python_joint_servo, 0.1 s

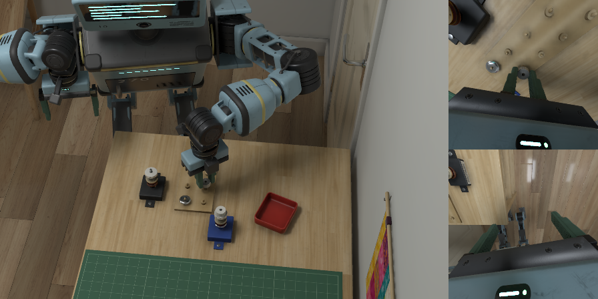R joints 160 49 -83 118 -53 106 -104, 379 -207 176, 0 0 -100, 0 -100 0, 110. L joints 148 27 -101 94 -71 88 87, 535 115 43, 0 0 -100, -38 92 0, 23. Torso joints 256. Base. Camera 1732 -6 1560, -65 9 -76, 13 99 1
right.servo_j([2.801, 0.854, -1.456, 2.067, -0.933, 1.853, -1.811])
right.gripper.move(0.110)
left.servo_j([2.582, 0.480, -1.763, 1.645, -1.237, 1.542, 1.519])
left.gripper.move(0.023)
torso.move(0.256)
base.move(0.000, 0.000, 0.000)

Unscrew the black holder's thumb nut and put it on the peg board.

left.servo_j([2.571, 0.481, -1.768, 1.651, -1.247, 1.532, 1.523])
left.gripper.move(0.000)
